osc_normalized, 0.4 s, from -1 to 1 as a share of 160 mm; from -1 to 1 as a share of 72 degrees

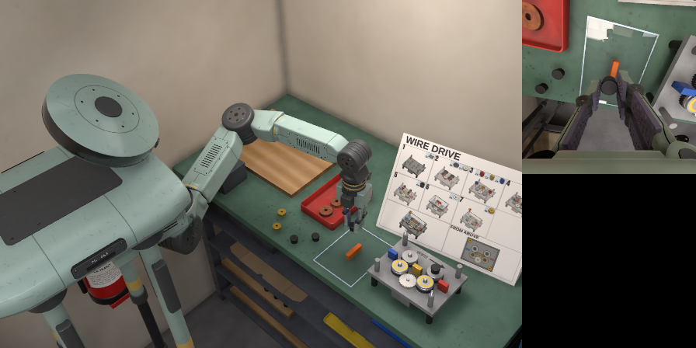R 652 -237 121, -1 0 -100, 28 -96 -1, 22. Camera -169 -1031 1335, 42 62 -66, 77 -63 -10

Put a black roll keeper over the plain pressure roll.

[0.145, -0.554, 0.113, 0.000, 0.000, 0.000, 0.76]
